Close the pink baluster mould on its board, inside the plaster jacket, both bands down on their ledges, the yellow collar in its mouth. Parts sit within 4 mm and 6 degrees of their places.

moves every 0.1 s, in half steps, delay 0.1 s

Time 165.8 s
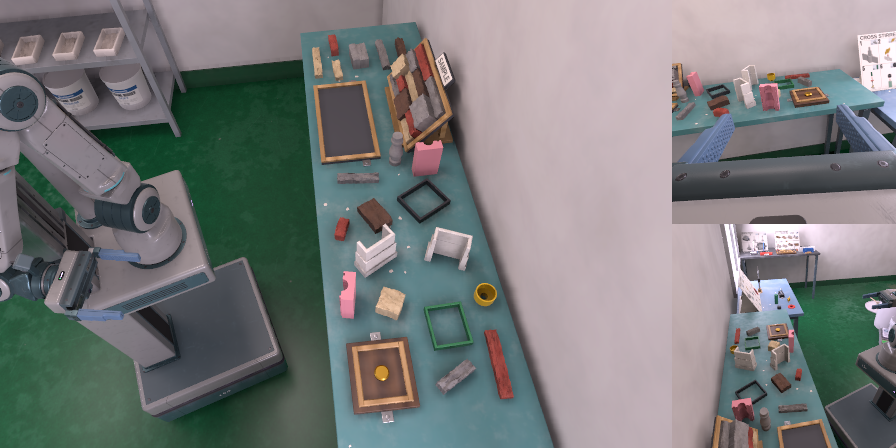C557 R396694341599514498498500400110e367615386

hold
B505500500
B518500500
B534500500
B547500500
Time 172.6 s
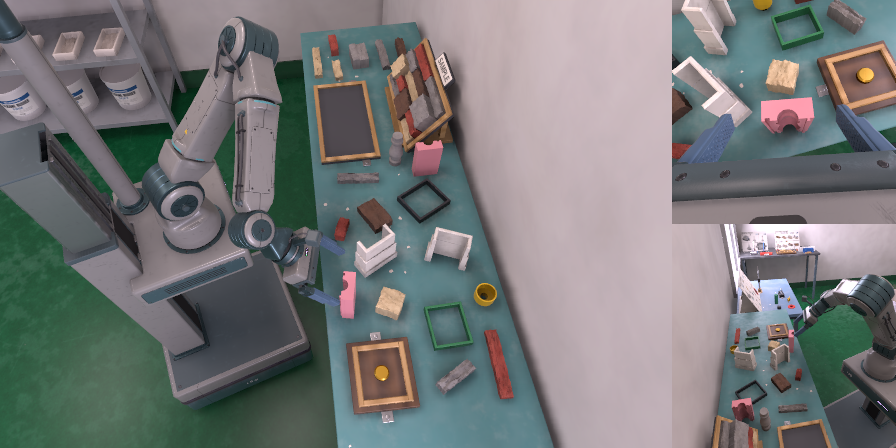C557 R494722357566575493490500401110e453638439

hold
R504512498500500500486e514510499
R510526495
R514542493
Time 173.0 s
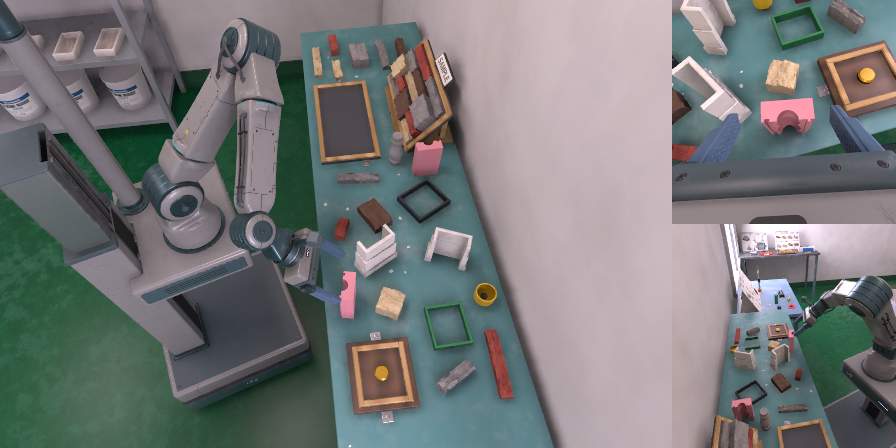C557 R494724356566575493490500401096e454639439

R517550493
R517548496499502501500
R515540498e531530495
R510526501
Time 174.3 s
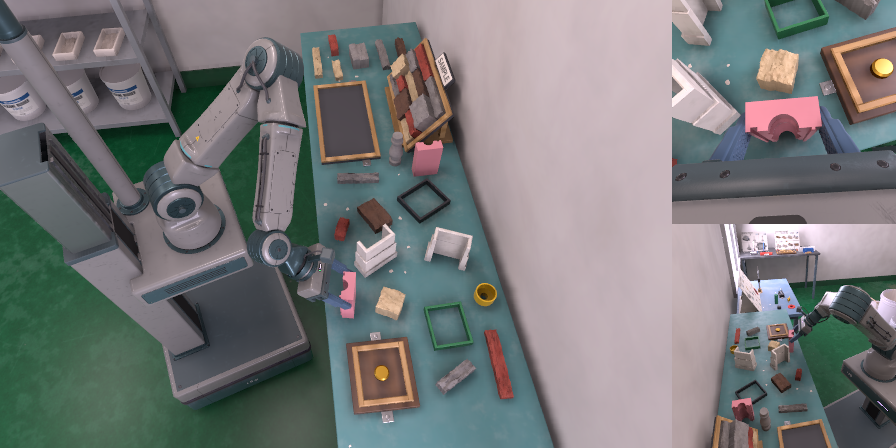C557 R499737355566575493489500401066e464647435

R500500500500500500494
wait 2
R501486499
R503470497500498500500
R506448487
R513432474499496499500e480476490
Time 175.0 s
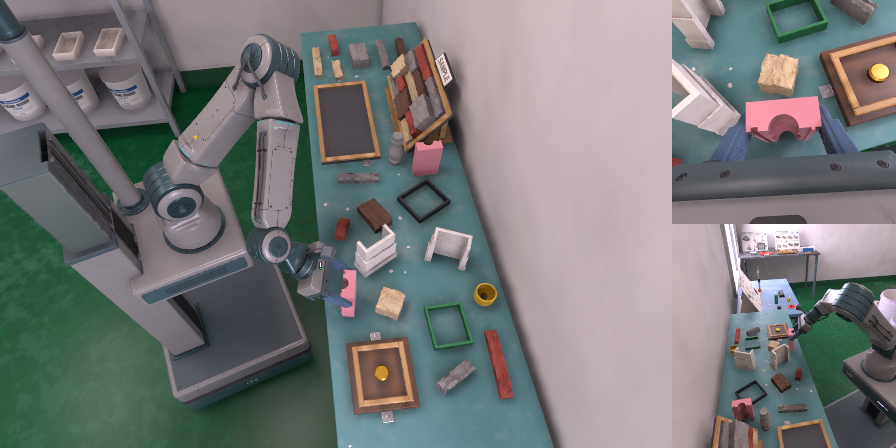C557 R499733355566575493490500401066e462645435

R527438452500492500500e499486465
R538454430500490500500e520500435
R546474412501488499500e534512416
R547486411500488497500e541524408
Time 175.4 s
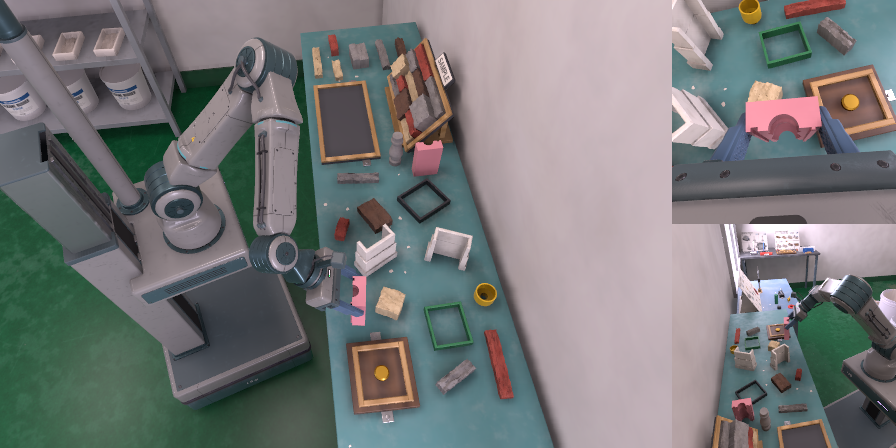C557 R506721343566575497496500400066e462642428

R548492409499488499500e540532407
R548494409500488500500e534536407
R544498416500488500500e529536413
R538504430499490499500e522536424
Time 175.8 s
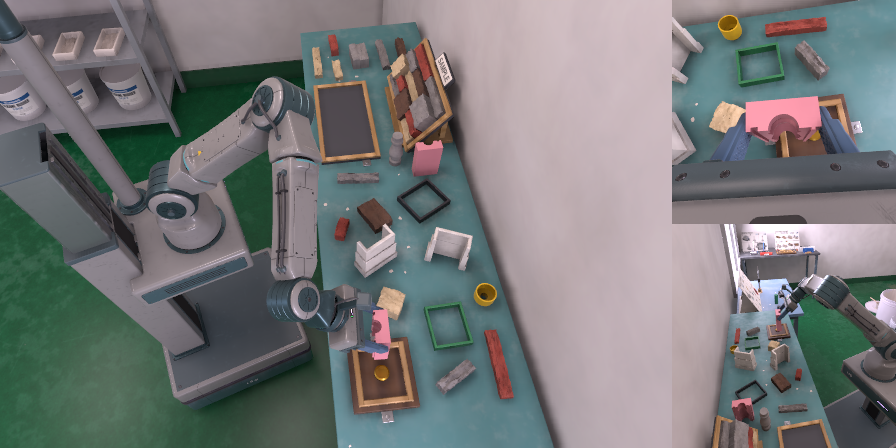C557 R516720323566575504505501400066e470648408

R525516453499494499500
R515528474499496499500
R508524491
R503516497
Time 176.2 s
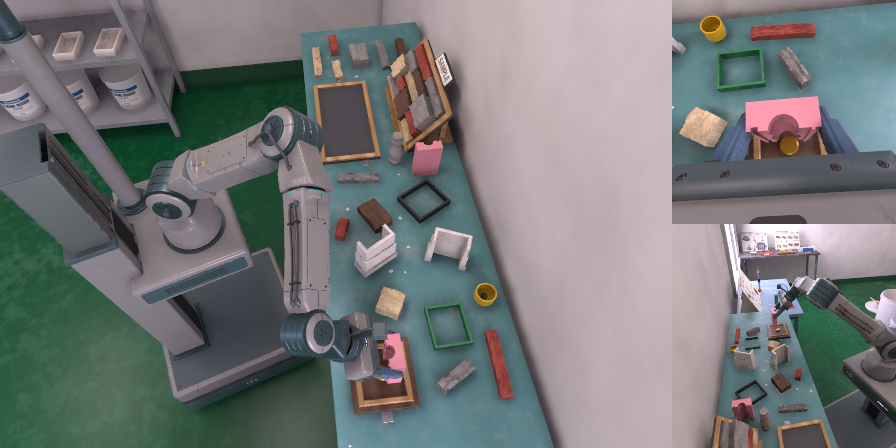C557 R521724314566575506510500400066e474655395

hold
hold
hold
R497512500501500499500
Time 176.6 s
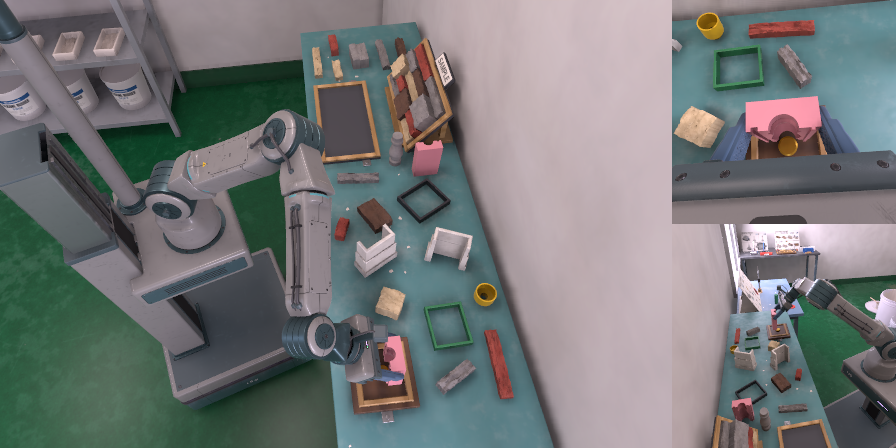C557 R521726314566575506510500400066e475656395

R493526499
R491530498
R492526501e510514495
R494522500
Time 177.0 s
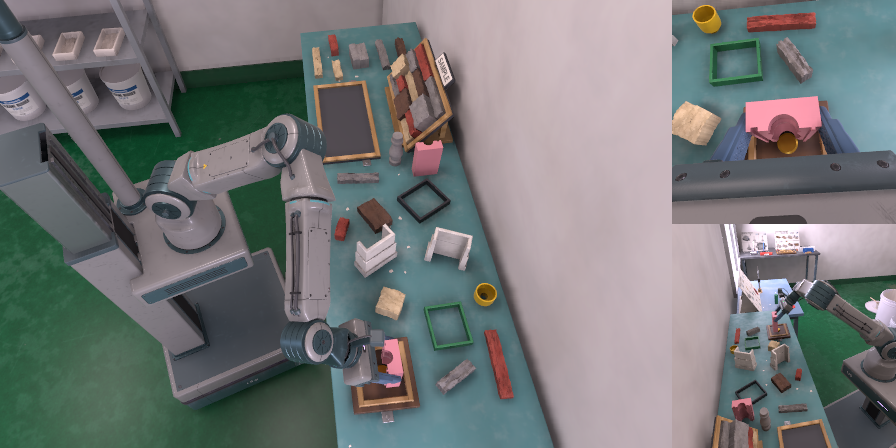C557 R520731314566574507510500400066e475657393

R497516500
hold
hold
hold
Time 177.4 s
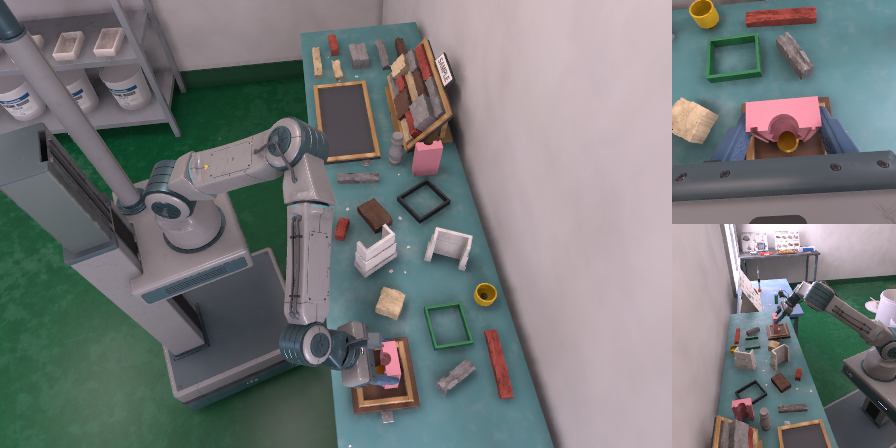C557 R520733314567574507510500400066e476659393

R500500500500500500500
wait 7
R500500500500500500522
hold
hold
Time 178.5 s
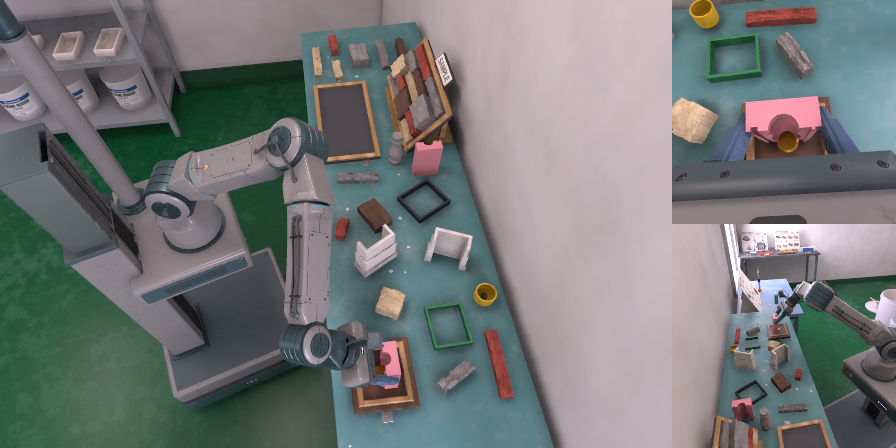C557 R520733314567574507510500400067e476659393

hold
hold
hold
R500486500
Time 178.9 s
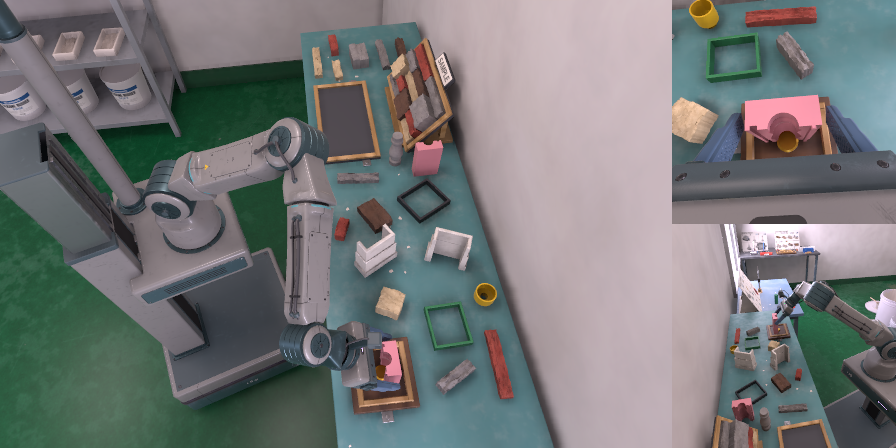C557 R520733314567574507510500400088e476659393

R499470501
R499446504
R504434514500496500500e483472517
R511442539500488500500e486474525
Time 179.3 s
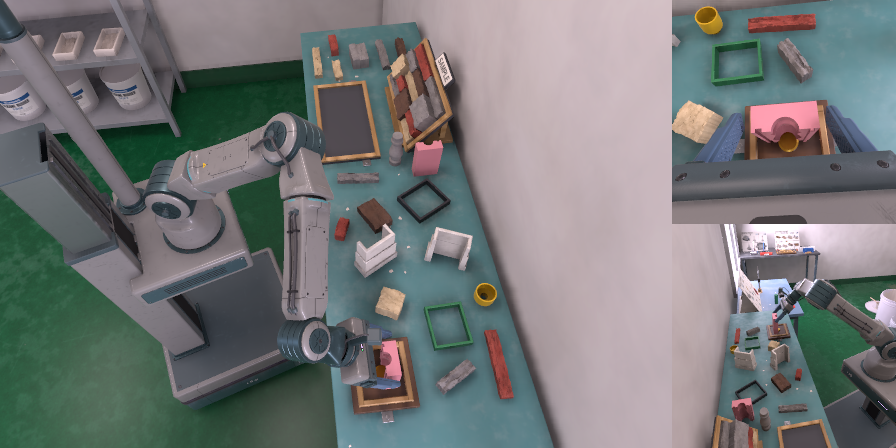C557 R519727314567574507510500400088e474655394

R520466565500478500500e489478533
R525484589501470499500e491480540
R529496606501466499508e492484546
R533498614501464499500e492486549
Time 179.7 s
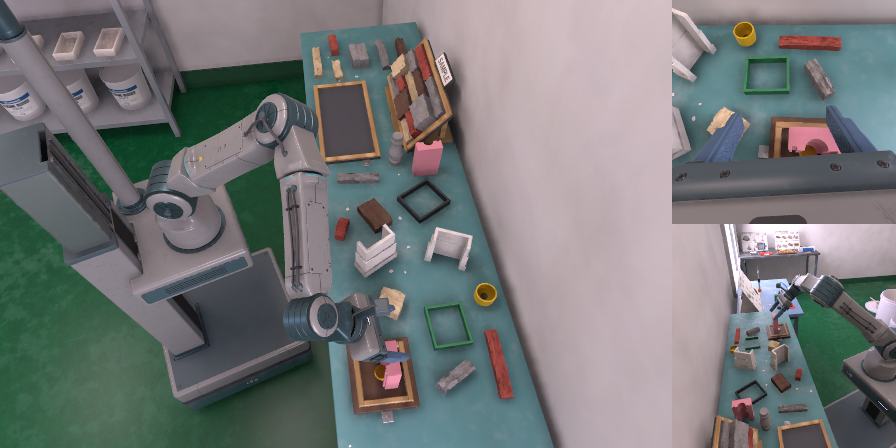C557 R523718327565574517524501403088e472650401

R531498616501462499500e492488546
R530498614501462499500e493490544
R530498614501462499500e491492543
R530498614500462500500e493496542
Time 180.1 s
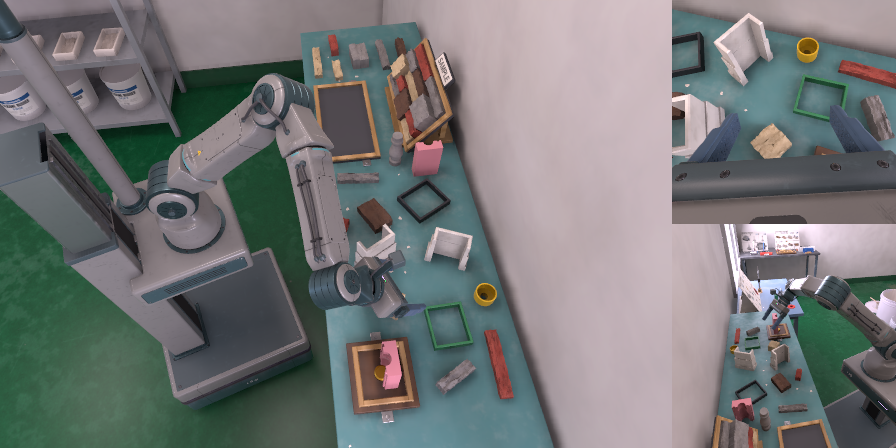C557 R530718351559573534549501413096e470648412

R530498612501462499500e494498540
R528498613501462499500e495500536
R528498613501462499500e495502536
R528498613501462499500e498504536
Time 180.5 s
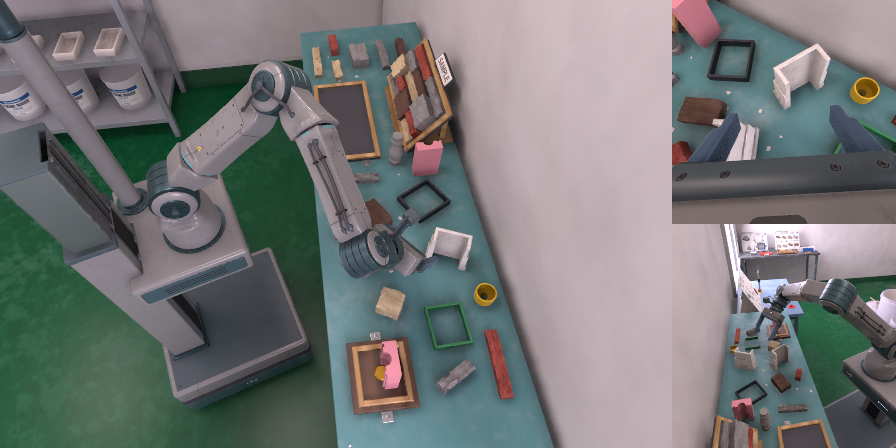C557 R536718376548572550572500430096e468647420

R528498610501464499500e501506533
R528498610503464500500e502510531
R527498612503462500500e505514528
R527500612501462499500e506518527
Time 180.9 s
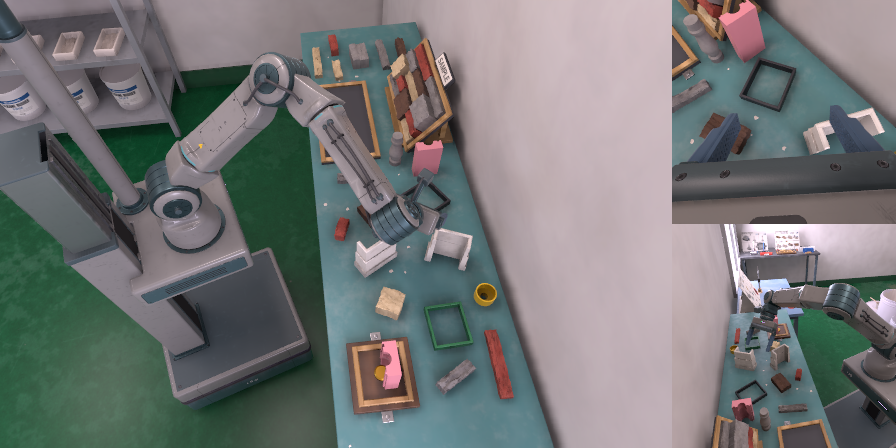C557 R542717400533571562588500452096e468648428

R527498609501464499500e509520526
R525498610503464500500e511524523
R527498609503462500500e517530520
R525498608501462499500e519534517
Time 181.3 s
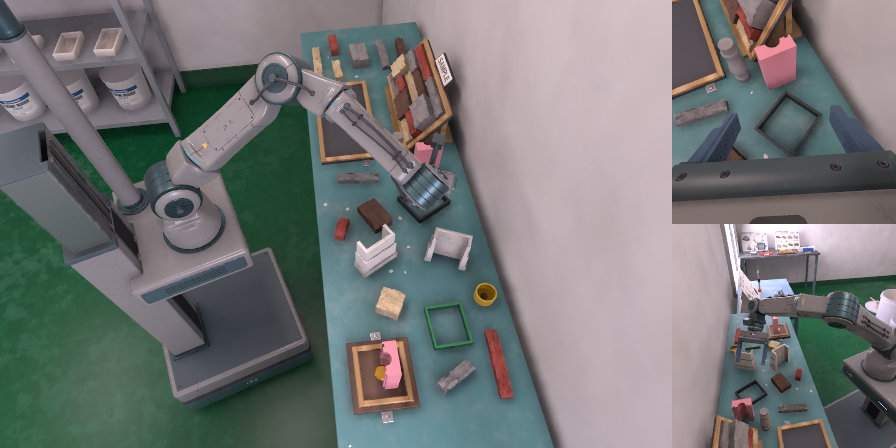C557 R548717423515570569598500478096e470653433

R525498605501464499500e521536513
R520500589503470500500e522538509
R517504568503476500500
R511518542501486499500
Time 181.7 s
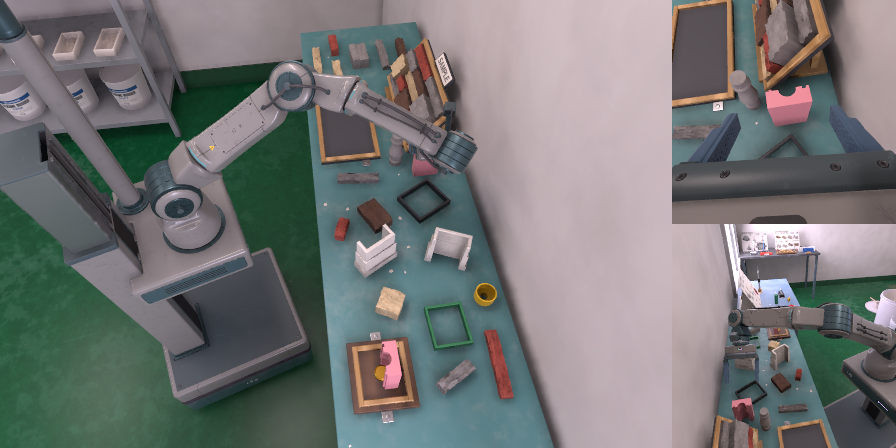C557 R553717445496570572600500505096e474661436

R506530521500494500500
R502528507
R500518500
R500508497
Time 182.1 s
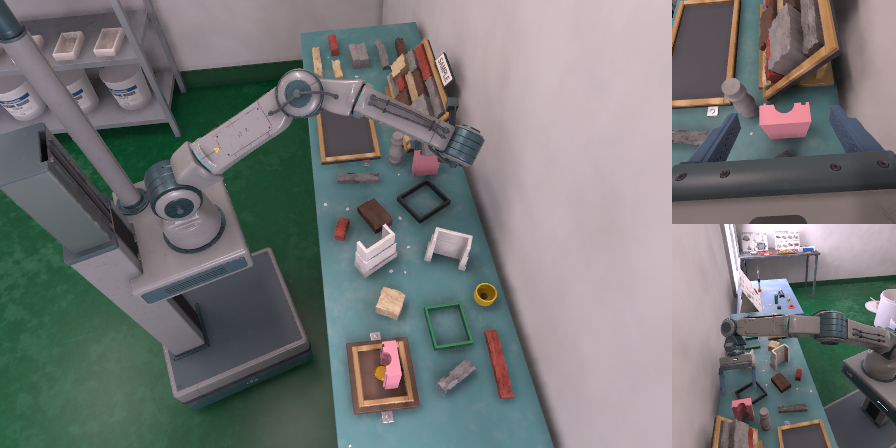C557 R554722451491570571599501512096e477665437

hold
hold
hold
R499512504
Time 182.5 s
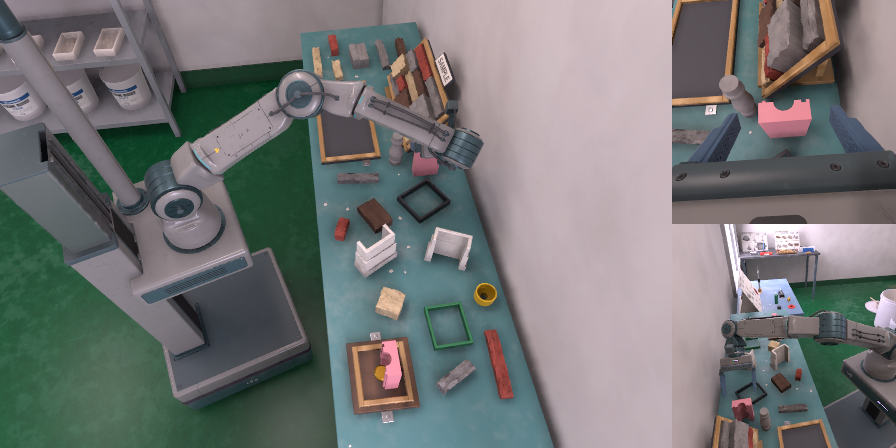C557 R554723451491569571599500512096e477666437

R499526510
R497540516
R497548519
R497546519
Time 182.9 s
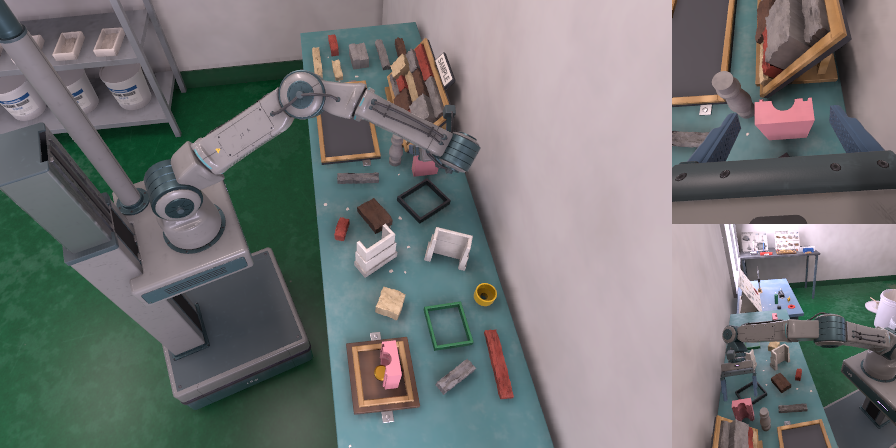C557 R554729453491569571599500512096e477667438

R500538516e504520517
R499526510
R499516507
R500506503
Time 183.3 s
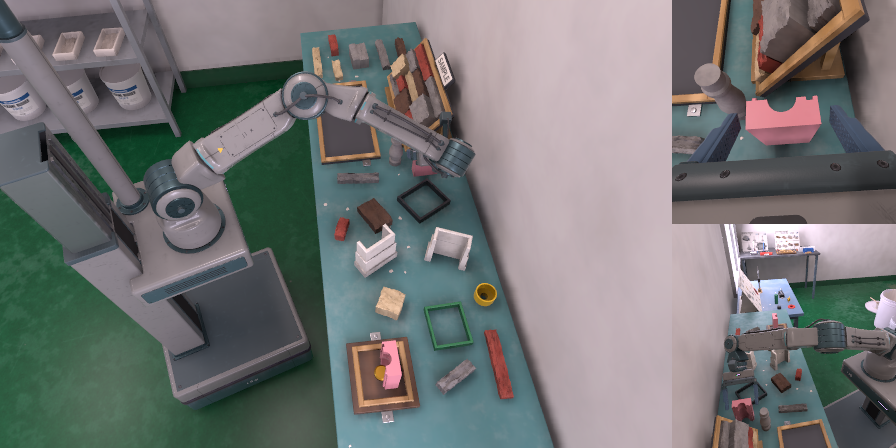C557 R554736456491570571599500511096e478671441

hold
R500500500500500500469
hold
hold
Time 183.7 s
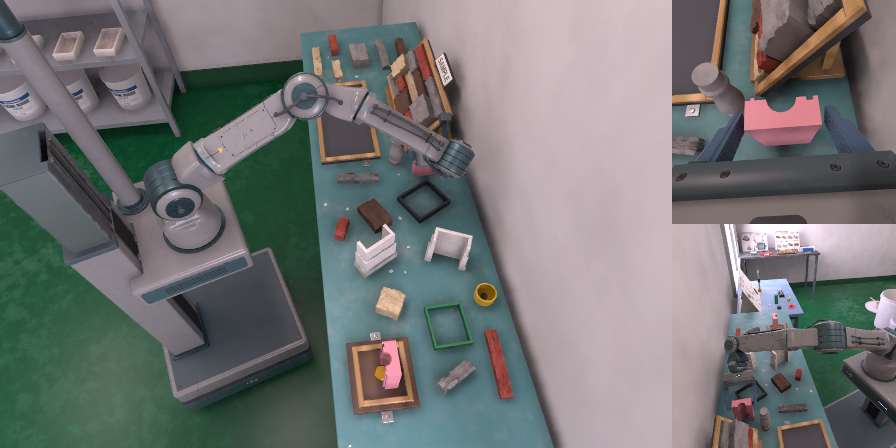C557 R554737457491569571599500511070e478671442

hold
hold
R500500500500500500497
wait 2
R500484500
R500466500
R499436499
R498416496
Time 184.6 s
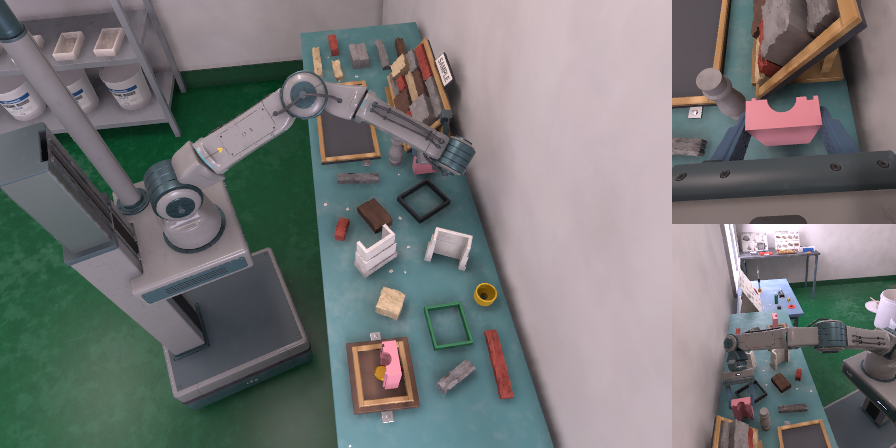C557 R554733457491569571599500511067e478670441

R496398489501504501500e481460488
R493398478501508501500
R483416453500516500500
R475440425500524500500
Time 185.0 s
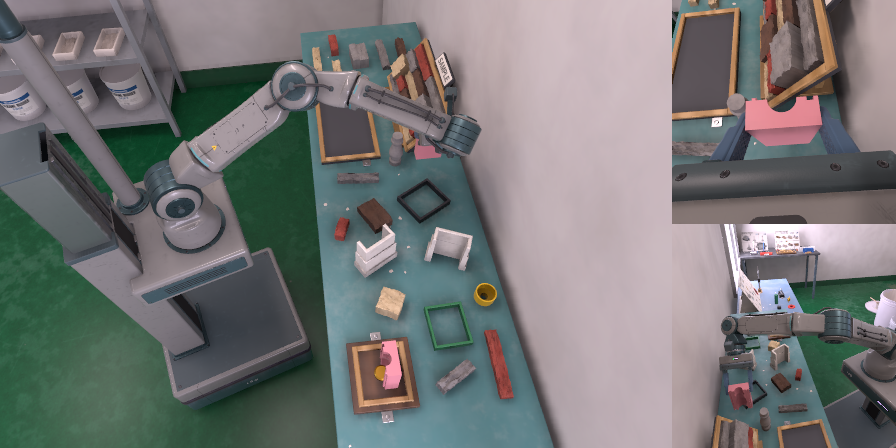C557 R553714454493569572600501509067e474661439

R469464406500530500500
R465484397500532500500e467454489
R464492396500534500500e470462489
R465494394500534500500e473464482
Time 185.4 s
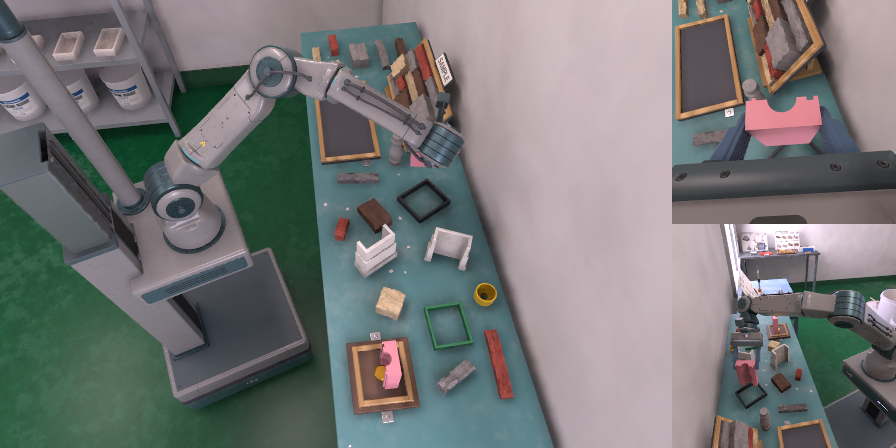C557 R548705439506570572600501491067e466649436

R465492392500534500500e477466477
R465492392500534500500e480472474
R464494393500534500500e483476474
R464494393500534500500e484478473
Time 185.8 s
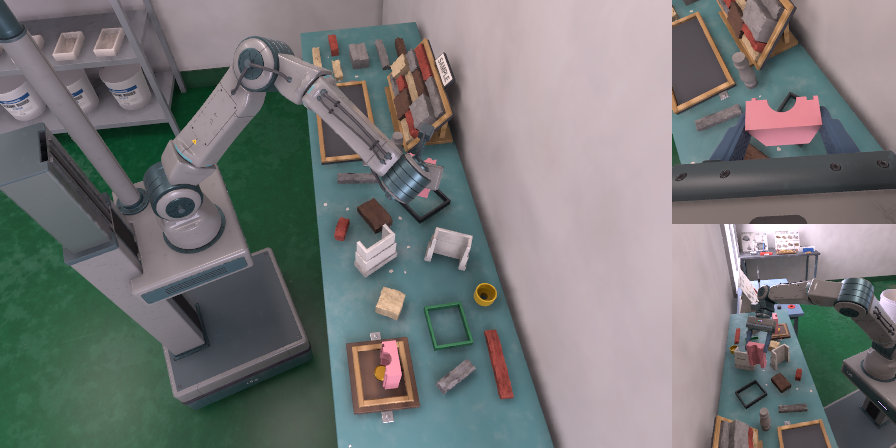C557 R539704413526569567593501463067e460642431

R464492393500534500500e488482471
R463494390499534501500e492486469
R462492392499532501500e494488468
R462492392500534500500e496490465
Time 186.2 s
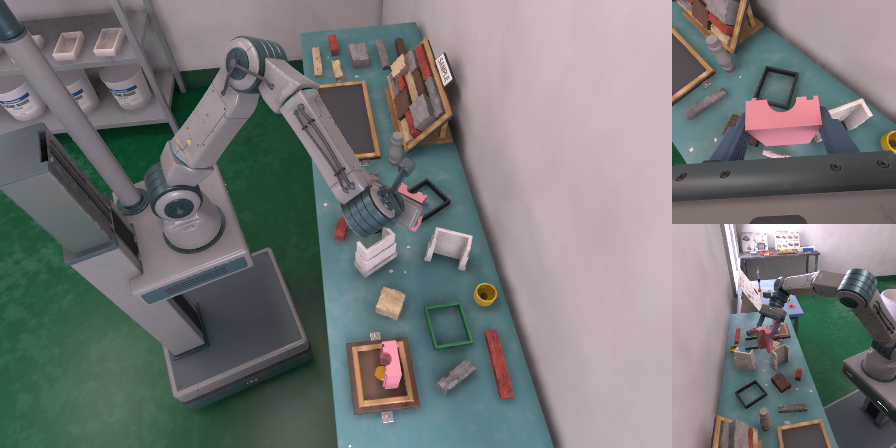C557 R532703393541569560582501443067e458638425

R463494390500534500500e499494465
R463492390500534500500e501496463
R461492391500534500500e503498463
R461492391500534500500e505500461
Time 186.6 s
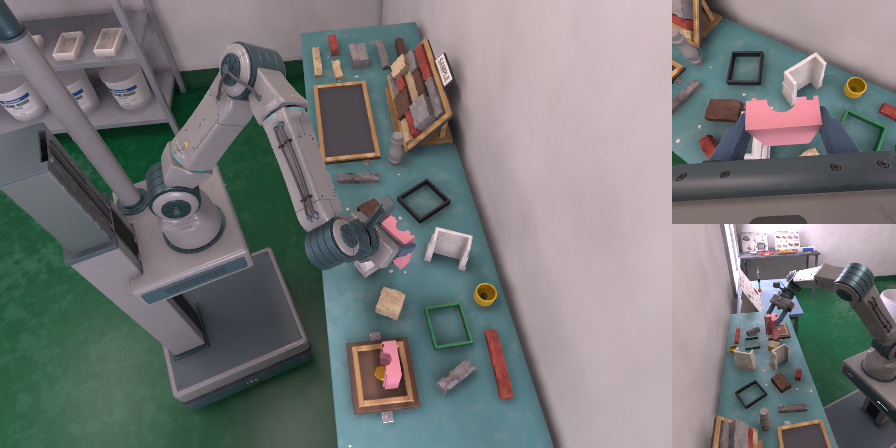C557 R524702369554569548566501425067e457636418

R461492391500534500500e506502457
R461494391500534500500e506506457
R461494391499534501500e507508456
R461494391499534501500e508510454
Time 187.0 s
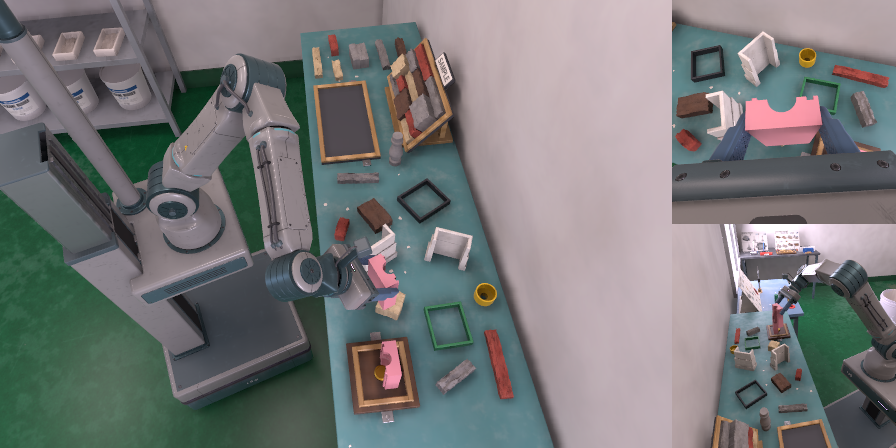C557 R515700343565569531542501409067e459637409

R462498392500534500500e511512451
R467510399500532500500e514518451
R478538419500526500500e520526456
R490566445499518499500e526534464
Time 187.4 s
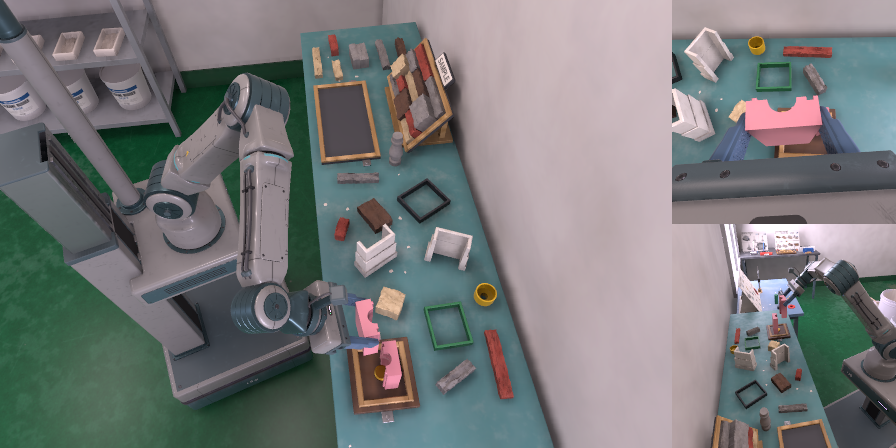C557 R508700322570570516521501402067e461640398

R501588472e532538472
R509594492500504500500e533540478
R511578499e528534487
R509556502
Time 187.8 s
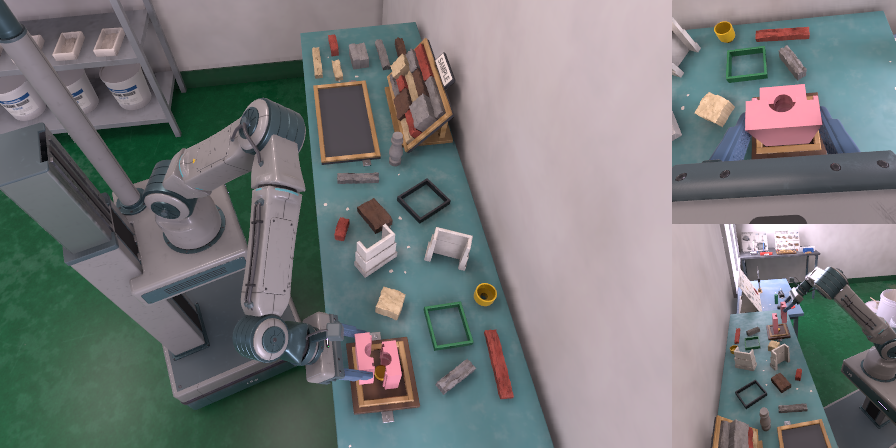C557 R507717312571570508510501400067e467647391

R503534503
R501520501
hold
hold
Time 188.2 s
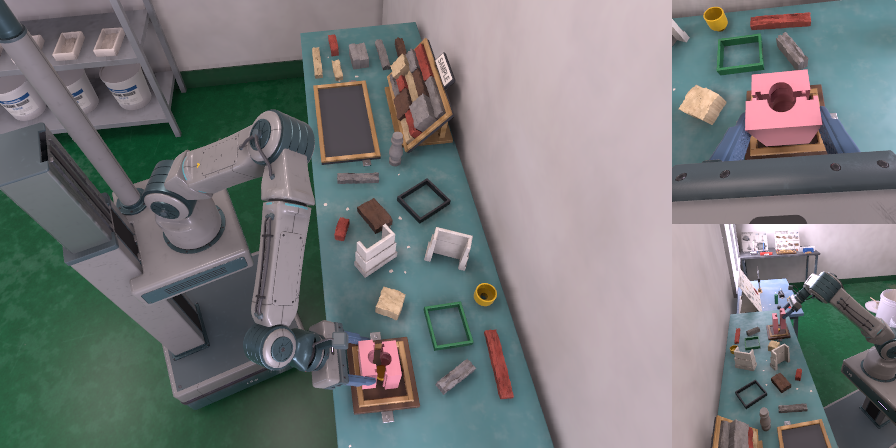C557 R508726312571570507509501400067e470651390

hold
hold
R506508502
R510518504500498500500
R514526505
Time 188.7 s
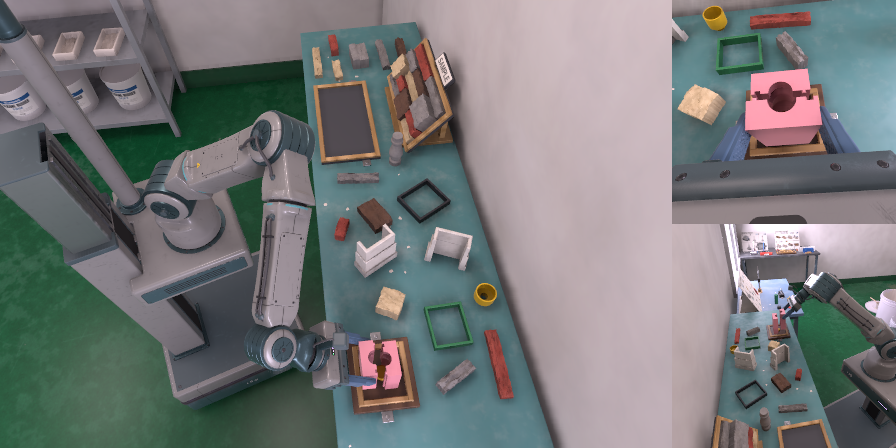C557 R508727312571570507509501400067e471652390

R514524502
R513518503
R510508501
R507502501
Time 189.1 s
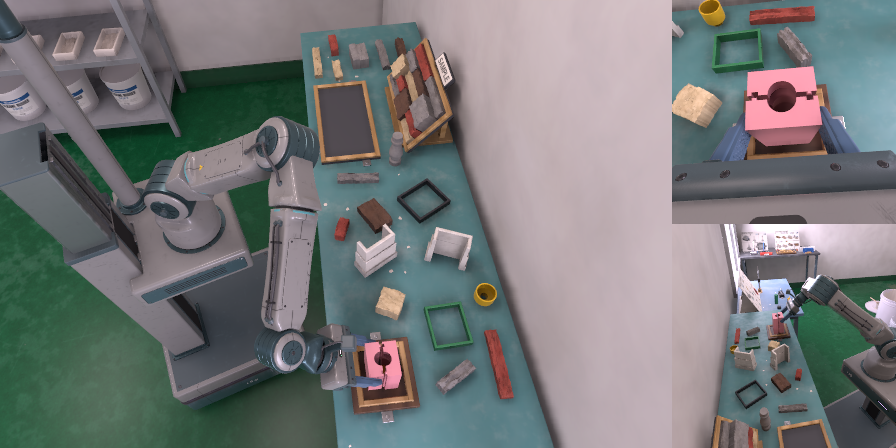C557 R511732313571570508510501401067e472654389

R506500500
R504500501
R501502501
hold
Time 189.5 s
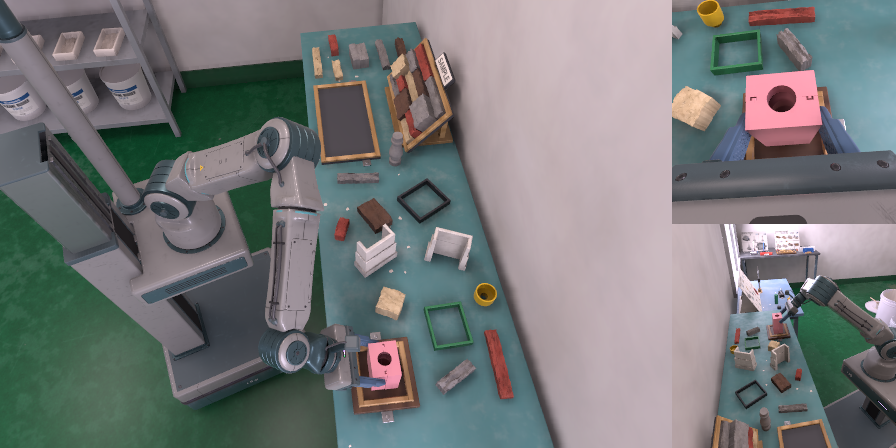C557 R513733313571570508510501401067e473655389

hold
R500502500499500501521
Re504506504
hold
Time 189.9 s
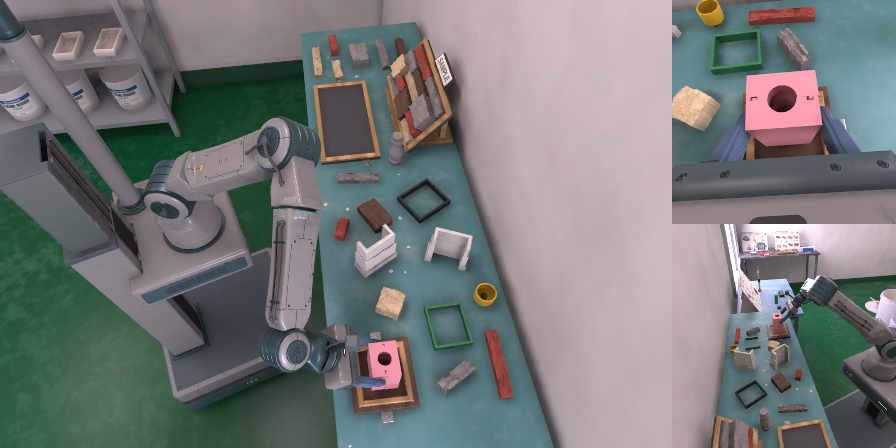C557 R513733314571570507510500401084e473655390

hold
R500498500
hold
hold
R500486500
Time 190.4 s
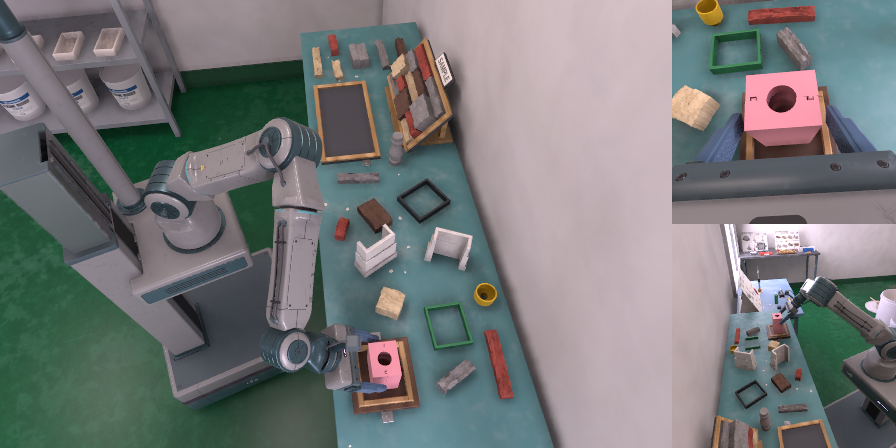C557 R513733313571570507510500401088e473656390

R500468500
R499444504e485474516
R499432513501504499500e481466531
R501442533501514499500
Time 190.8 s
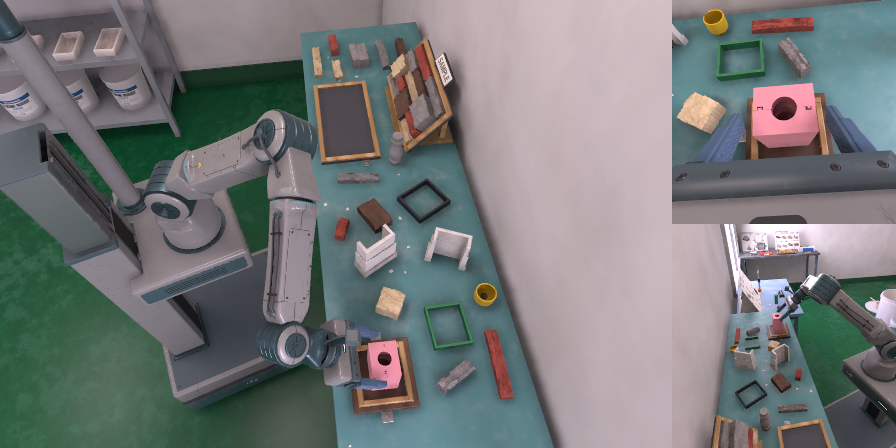C557 R513725314571570507510500400088e471652392

R502464555500522500500
R505482576500530500500e476462612
R503492588500536500522e471470626
R501496592500538500500e464478634
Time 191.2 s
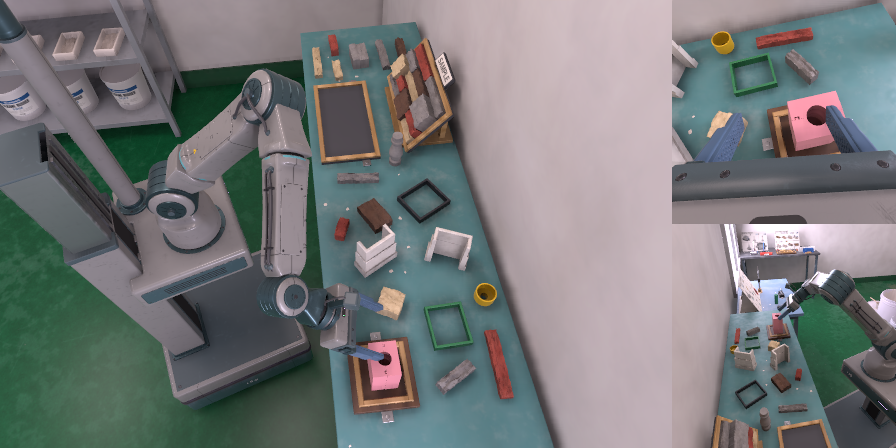C557 R513718327571570494491500400088e466644408

R501498592500538500500e457488633
R501498592500538500500e452498633
R500498594500536500500e446510634
R500498594500536500500e441520630
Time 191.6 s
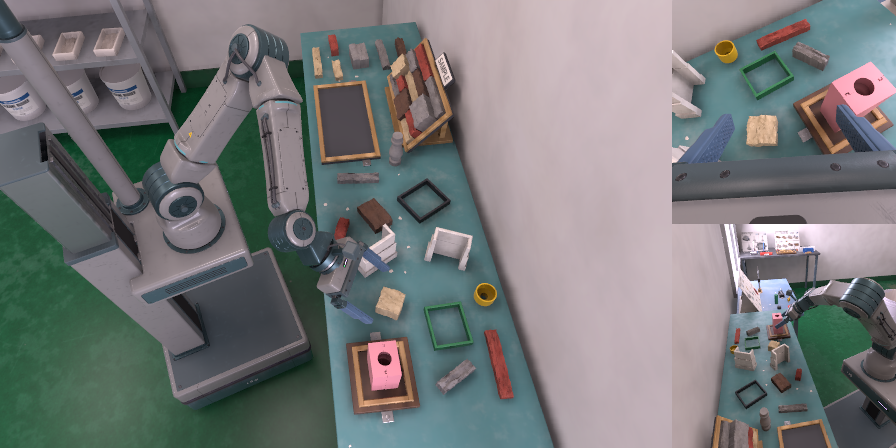C557 R513717344568570476467500406110e457641437

R502500595500538500500e434526623
R500500596501538501500e429530614
R499498595501536501500e433542606
R501498592500536500500e443568607
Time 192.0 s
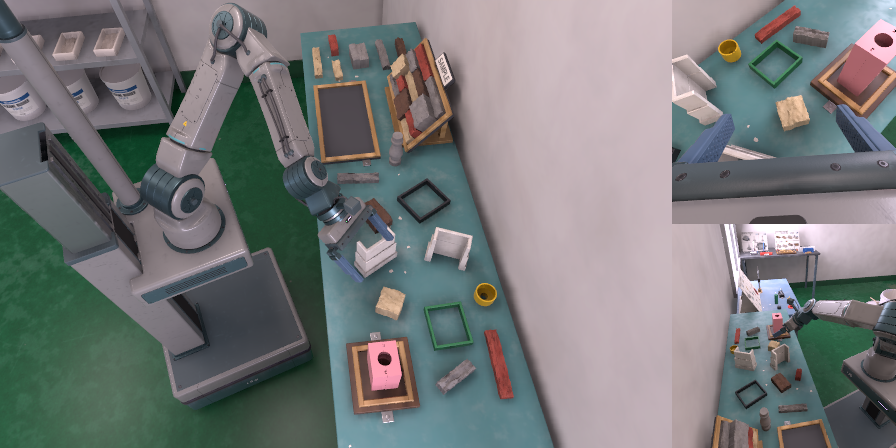C557 R513717364558570459442500418110e443646463

R501498589501536499500e457596606
R499500568501528499500
R498502544500520500500
R498504530501514501500e503578542
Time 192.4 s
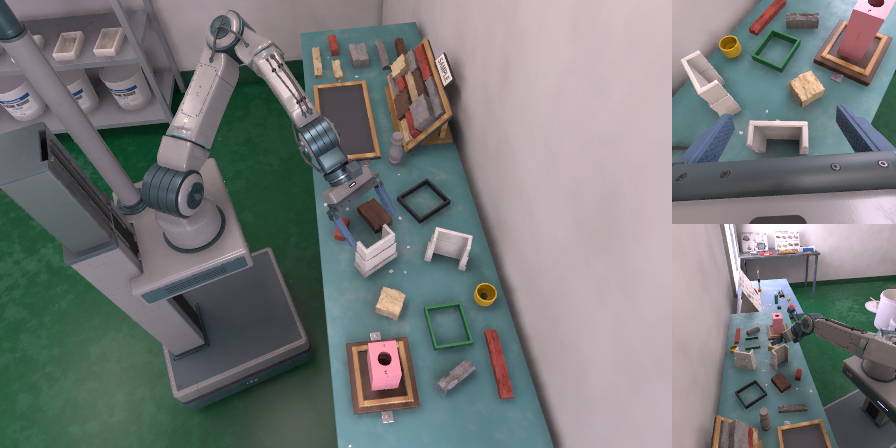C557 R513716383546569445423500436110e433663484

R500506530501512501500e518620546
R500518524500508500500e525628535
R501530514500504500500e521606521
R500528503e510554509
